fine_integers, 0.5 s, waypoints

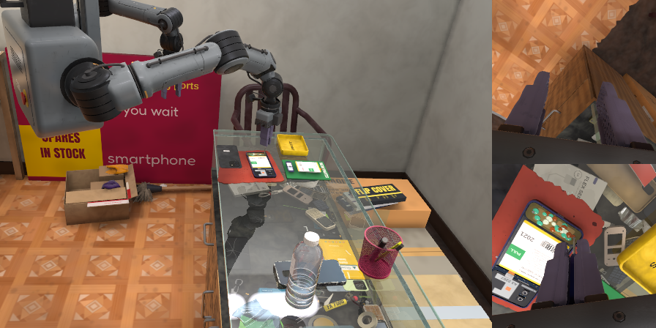R 631 -171 1020, 1 0 -100, 92 38 1, 9. L 472 250 1061, 0 0 -100, 100 0 0, 50. Base. Camera -260 -1246 1723, 52 69 -50, 82 -56 9
63138,-17141,101997,17443,26049,32,906,47200,25039,106130,-22174,-22226,-20,5028,0,0,0

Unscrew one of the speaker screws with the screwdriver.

63002,-17117,102933,17464,26052,38,0,47175,25059,106128,-22171,-22223,-16,5028,-7,-1,1
